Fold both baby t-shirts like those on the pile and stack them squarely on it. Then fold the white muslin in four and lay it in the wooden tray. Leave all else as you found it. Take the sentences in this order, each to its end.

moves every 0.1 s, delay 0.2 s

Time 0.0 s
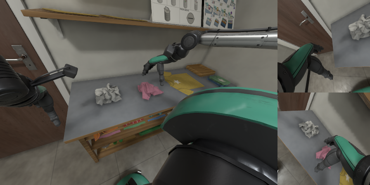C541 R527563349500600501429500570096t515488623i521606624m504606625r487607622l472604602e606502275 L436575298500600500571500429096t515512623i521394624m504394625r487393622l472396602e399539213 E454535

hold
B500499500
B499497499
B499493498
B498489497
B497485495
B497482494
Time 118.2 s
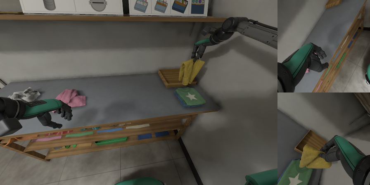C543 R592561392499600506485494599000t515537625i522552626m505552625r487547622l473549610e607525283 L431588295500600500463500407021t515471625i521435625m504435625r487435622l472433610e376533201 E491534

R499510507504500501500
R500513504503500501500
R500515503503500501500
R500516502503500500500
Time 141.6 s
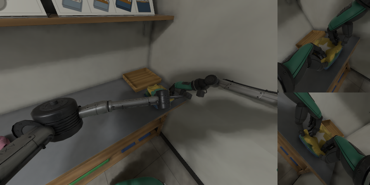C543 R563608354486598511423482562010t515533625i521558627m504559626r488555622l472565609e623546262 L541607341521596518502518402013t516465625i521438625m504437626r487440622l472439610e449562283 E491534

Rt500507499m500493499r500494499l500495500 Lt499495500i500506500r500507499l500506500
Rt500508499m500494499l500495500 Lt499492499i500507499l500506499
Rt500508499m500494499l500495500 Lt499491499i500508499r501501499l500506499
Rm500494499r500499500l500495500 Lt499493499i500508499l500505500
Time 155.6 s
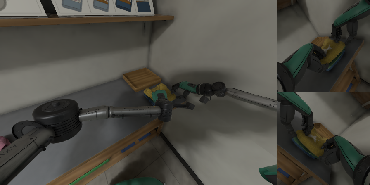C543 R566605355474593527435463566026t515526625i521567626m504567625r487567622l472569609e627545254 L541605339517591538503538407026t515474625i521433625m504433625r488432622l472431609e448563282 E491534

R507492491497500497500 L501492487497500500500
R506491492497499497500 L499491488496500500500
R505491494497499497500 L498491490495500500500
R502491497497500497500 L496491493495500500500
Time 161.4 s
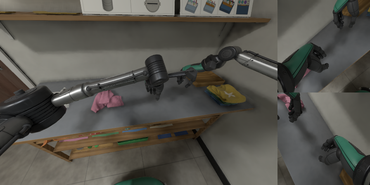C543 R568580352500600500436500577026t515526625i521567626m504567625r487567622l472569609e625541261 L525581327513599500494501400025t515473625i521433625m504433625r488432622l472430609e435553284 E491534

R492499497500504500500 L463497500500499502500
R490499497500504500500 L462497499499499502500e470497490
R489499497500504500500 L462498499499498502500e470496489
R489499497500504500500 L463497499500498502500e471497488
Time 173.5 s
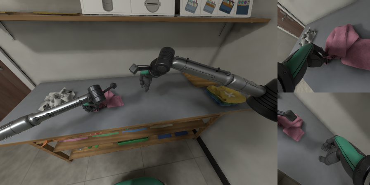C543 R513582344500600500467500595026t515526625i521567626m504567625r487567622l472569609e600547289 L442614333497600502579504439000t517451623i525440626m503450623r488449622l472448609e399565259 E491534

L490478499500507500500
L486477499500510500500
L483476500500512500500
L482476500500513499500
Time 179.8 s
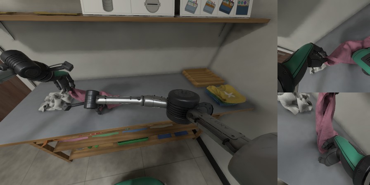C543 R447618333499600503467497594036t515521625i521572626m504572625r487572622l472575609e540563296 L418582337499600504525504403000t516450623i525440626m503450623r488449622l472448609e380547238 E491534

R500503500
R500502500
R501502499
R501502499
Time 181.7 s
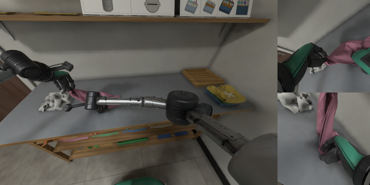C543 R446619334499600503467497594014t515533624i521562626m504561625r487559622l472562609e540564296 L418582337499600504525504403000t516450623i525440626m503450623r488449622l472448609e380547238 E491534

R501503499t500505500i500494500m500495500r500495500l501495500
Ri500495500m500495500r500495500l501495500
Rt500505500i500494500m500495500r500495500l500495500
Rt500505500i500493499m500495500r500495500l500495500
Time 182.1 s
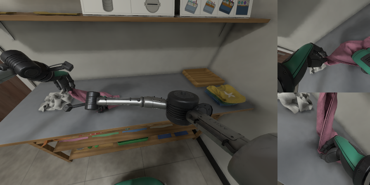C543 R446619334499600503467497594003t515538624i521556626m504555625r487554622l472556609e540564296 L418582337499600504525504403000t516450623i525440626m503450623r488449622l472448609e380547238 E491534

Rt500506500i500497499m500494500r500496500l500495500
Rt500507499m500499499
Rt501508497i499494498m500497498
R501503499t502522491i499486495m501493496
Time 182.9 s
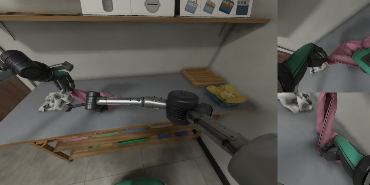C543 R447619334499600503467497594000t513542624i521547624m504553626r487547622l472548609e540564296 L418582337499600504525504403000t516450623i525440626m503450623r488449622l472448609e380547238 E491534

hold
R500503500
hold
R499503501
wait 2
R500502501
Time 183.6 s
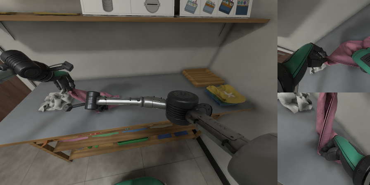C543 R446619334500600503467497594000t513542624i521546624m505552625r487547622l472548609e539564296 L418582337499600504525504403000t516450623i525440626m503450623r488449622l472448609e380547238 E491534

hold
R499503502
hold
hold
R500502500
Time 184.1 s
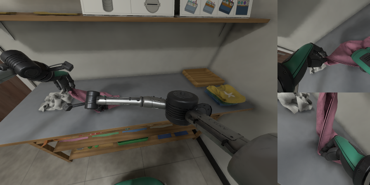C543 R446619334499600503467497594000t513543624i521546624m505553626r487547622l472548609e539564296 L418582337499600504525504403000t516450623i525440626m503450623r488449622l472448609e380547238 E491534

hold
R500503501
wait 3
R501501500 L499500500500501500500
R501499500
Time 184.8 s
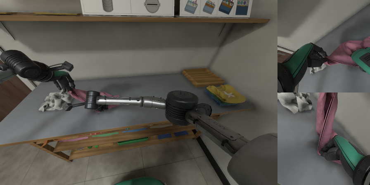C543 R446619335499600503467497594000t513542624i521546624m505552625r487547622l472548609e539564296 L418582337499600504525504403000t516450623i525440626m503450623r488449622l472448609e380547238 E491534

R502496501500499501500 L500500500500502500500
R504492501 L501499500500503500500
R506488501500499500500 L501499500500504500500
R507486500500498500500 L501499500500504500500
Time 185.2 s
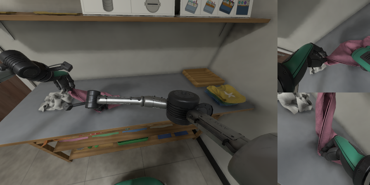C543 R447618334499600503466497594000t513543624i521546624m505553626r487547622l472548609e541563296 L418582337499600504522504403000t516450623i525440626m503450623r488449622l472448609e380547237 E491534

R509484501 L501499499500504500500
R511482502500499500500 L502498499500505500500
R514479503501498500500 L503497499500505500500
R516477503 L504496499500505500500
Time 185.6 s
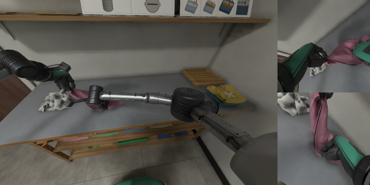C543 R451611335498600503464497593000t513543624i521546624m505553626r487547622l472548609e546561298 L418581336499600504515504401000t516450623i525440626m503450623r488449622l472448609e380547237 E491534

R519476503500499500500e521488506 L505494499500505500500
R521474504500498500500 L506493498501505500500
R523474505 L507493498501504500500
R523474505 L507493498501504500500
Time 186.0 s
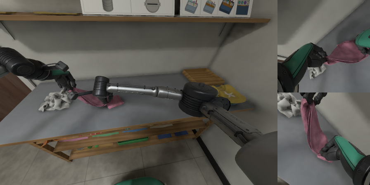C543 R459600337498600504462496592000t513543624i521546624m505553626r487547622l472548609e555556301 L420579336499600504508504400000t516450622i525440626m503450623r488449622l472448609e380546236 E491534

R522475505500499500500 L507493498500504500500
R520476505 L506493498500503500500
R518478504501500500500 L506493499501503500500
R517479504 L506492499501503500500
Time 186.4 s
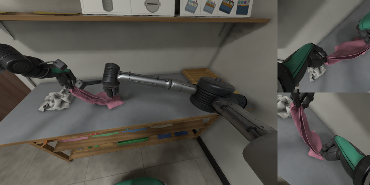C543 R468589339498600504461495592000t513543624i521546624m505553626r487547622l472548609e564552301 L423576335500600505503505400000t516450622i525440626m503450623r488449622l472448609e379546236 E491534

R516479504e515489500 L506492499501502500500
R516480504501500500500e515488500 L507492499501502500500
R516480504 L508492499501502500500
R516481504 L507492499501502500500
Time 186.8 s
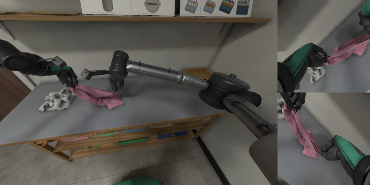C543 R475581341497600506461493592000t513543624i521546624m505553626r487547622l472548609e570548301 L426573335500600507499507400000t516450622i525440626m503450623r488449622l472448609e380545237 E491534

R515481504 L507492500501502500500
R514482504501500500500 L507492500
R512485504 L506492500500501500500
R510488503 L505493500501501500500
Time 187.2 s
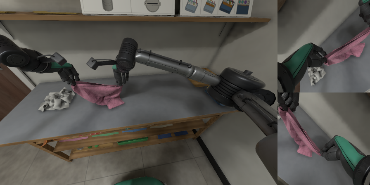C543 R482572342497600507461492592000t513543624i521546624m505553626r487547622l472548609e575545301 L429570335500600508496508400000t516450622i525440626m503450623r488449622l472448609e380545239 E491534

R507490502 L504495500
R505493501501500501500 L503497499
L501498499
R501499500500500500500
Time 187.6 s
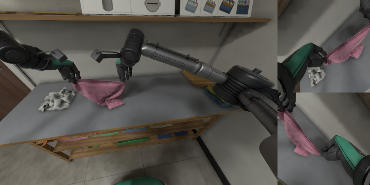C543 R485568343496600508461491592000t513543624i521546624m505553626r487547622l472548609e578544300 L431567335500600509495509400000t516450622i525440626m503450623r488449622l472448609e381545240 E491534

hold
hold
hold
hold
hold
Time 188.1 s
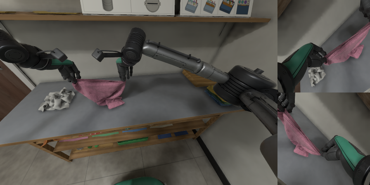C543 R485568343496600508461492592000t513543624i521546624m505553626r487547622l472548609e578544300 L431567335500600509495509400000t516450622i525440626m503450623r488449622l472448609e380545240 E491534

R501496500501500500500 L501496500
R502492500 L502492500501500499500e499495499
R503487499502500501500 L502487499503500499500
R504483499503500501500 L503483498503500500500
R506479498503501501500 L505479498503500500500
R507476498504501502500 L507476499504500500500
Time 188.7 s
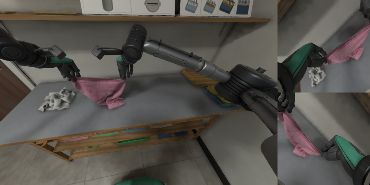C543 R486564343495599510461489591000t513543624i521546624m505553626r487547622l472548609e579542300 L432563335501599511495511401000t516450622i525440626m503450623r488449622l472448609e380543239 E491534

R508475499504500502500e507489498 L508476499504500500500
R509476499504500501500e509489497 L509476498504500499500
R509477498504500501500e508491497 L509477498504501499500
R510478498503501502500e508493497 L509479498504501500500
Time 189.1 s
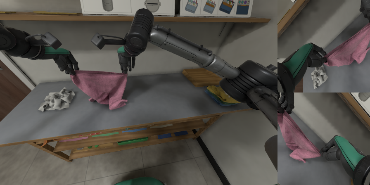C543 R489554343493599516462483591000t513543624i521546624m505553626r487547622l472548609e582538299 L435554334501599517496517401000t516450622i525440626m503450623r488449622l472448609e381541241 E491534

R511480498503501501500e509494497 L510480498504500500500
R511480498504500501500e510493496 L511480498504500500500
R512481498504500501500 L511481498504500500500
R512482498503501501500 L512482498504500500500
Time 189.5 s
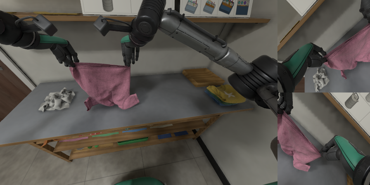C543 R493545343492597521463477590000t513543624i521546624m505553626r487547622l472548609e586535298 L439545334502597522495523403000t516450622i525440626m503450623r488449622l472448609e382539244 E491534

R513483498503501501500i497483491 L514483498503500499500
R514483497503500501500 L514483498503500499500
R516484498503500501500 L515484498503500500500
R517484498503500502500 L516484497504500500500
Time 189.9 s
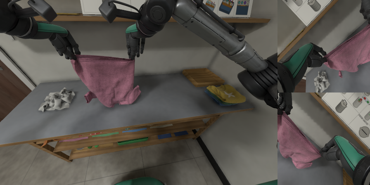C543 R499537342490596526464472589000t513543624i521546624m505553626r487547622l472548609e590533296 L444537333502596527495527404000t516450622i525440626m503450623r488449622l472448609e384537248 E491534

R517485497503500502500 L518485497503500500500
R518486497503501501500 L518485497503500500500
R519486497 L518486497503500500500
R519487497502500501500 L519487497503500500500
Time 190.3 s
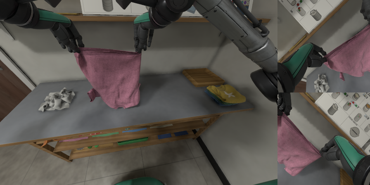C543 R506530341488594530465467588000t513543624i521546624m505553626r487547622l472548609e596532292 L451530332502595532495532405000t516450622i525440626m503450623r488449622l472448609e387535253 E491534

R518489497503500501500 L518489497503500500500
R515492498 L515491498
R511494498501500500500 L511494498501500500500e505494506
R508496499501500500500 L507496499501500499500e503495503
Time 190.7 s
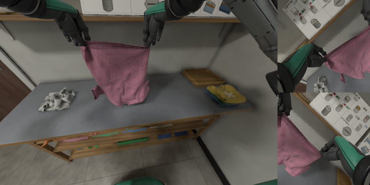C543 R514525340487593534466463587000t513543624i521546624m505553626r487547622l472548609e602532288 L460525331502593536495536407000t516450622i525440626m503450623r488449622l472448609e391532258 E491534

R504498499 L503498499
hold
hold
L500499500
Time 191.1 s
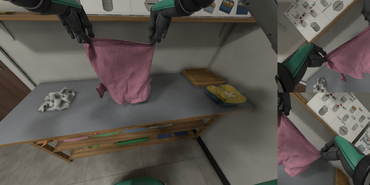C543 R517524339487593535466463586000t513543624i521546624m505553626r487547622l472548609e603532287 L462524331503593537496537407000t516450622i525440626m503450624r488449622l472448609e391531259 E491534

hold
hold
hold
hold
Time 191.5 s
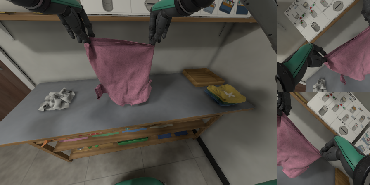C543 R516524339487593535466463586000t513543624i521546624m505553626r487547622l472548609e603532287 L462524331503593537496537407000t516450622i525440626m503450624r488449622l472448609e391531259 E491534

hold
hold
hold
hold
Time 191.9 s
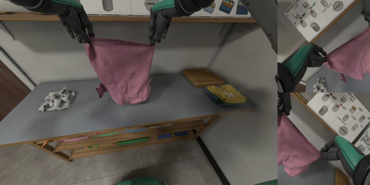C543 R516524339487593535466463586000t513543624i521546624m505553626r487547622l472548609e603532287 L462524331503593537496537407000t516450622i525440626m503450624r488449622l472448609e392531259 E491534

hold
hold
hold
hold
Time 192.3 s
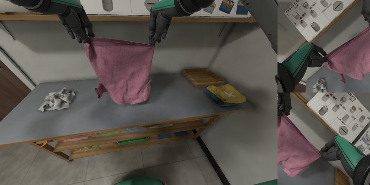C543 R516524339487593535466463586000t513543624i521546624m505553626r487547622l472548609e603532287 L462524331503593537495537407000t516450622i525440626m503450624r488449622l472448609e392531259 E491534

hold
hold
hold
hold
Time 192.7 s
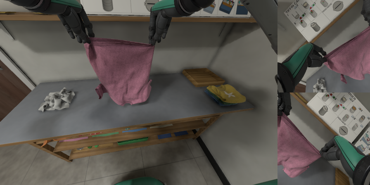C543 R516524339487593535466463586000t513543624i521546624m505553626r487547622l472548609e603532287 L462524331503593537496537407000t516450622i525440626m503450624r488449622l472448609e391531259 E491534

hold
hold
hold
hold
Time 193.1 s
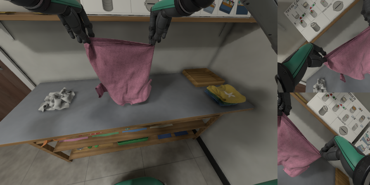C543 R516524339487593535466463586000t513543624i521546624m505553626r487547622l472548609e603532287 L462524331503593537496537407000t516450622i525440626m503450624r488449622l472448609e391531259 E491534

hold
hold
hold
hold
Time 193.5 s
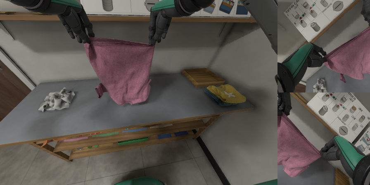C543 R516524339487593535466463586000t513543624i521546624m505553626r487547622l472548609e603532287 L462524331503593537496537407000t516450622i525440626m503450624r488449622l472448609e391531259 E491534

hold
hold
hold
hold
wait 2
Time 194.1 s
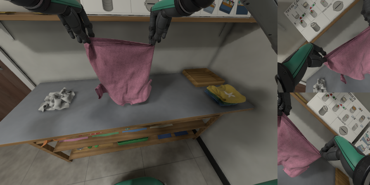C543 R516524339487593535466463586000t513543624i521546624m505553626r487547622l472548609e603532287 L462524331503593537496537407000t516450622i525440626m503450624r488449622l472448609e392531259 E491534

hold
hold
hold
hold
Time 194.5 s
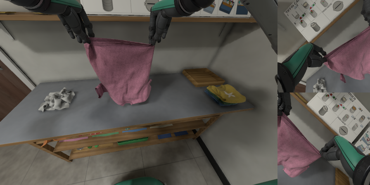C543 R516524339487593535466463586000t513543624i521546624m505553626r487547622l472548609e603532287 L462524331503593537496537407000t516450622i525440626m503450624r488449622l472448609e392531259 E491534

R500499497 L500500497
R500499494499500500500 L500500494499500501500
R500499491497500499500 L500499491497500501500
R500499488496500499500 L500499488496500500500
R500500485495500498500 L500500485495500500500
